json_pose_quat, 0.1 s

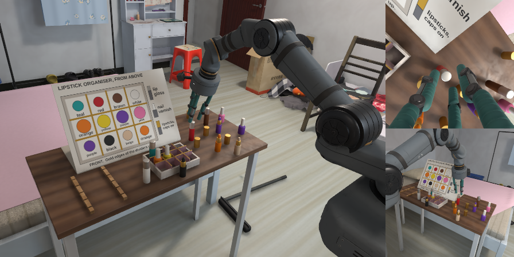R 776 22 873, 31 1 -95, 95 0 31, 36. Base. Camera -10 655 1375, 68 -55 -48, -60 -80 6
{"arm": {"position": [0.776, 0.022, 0.873], "rotation": [0.108, 0.697, 0.700, 0.111], "gripper": 0.036}, "base": [0.000, 0.000, 0.000]}

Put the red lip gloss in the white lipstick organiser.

{"arm": {"position": [0.782, 0.022, 0.865]}}
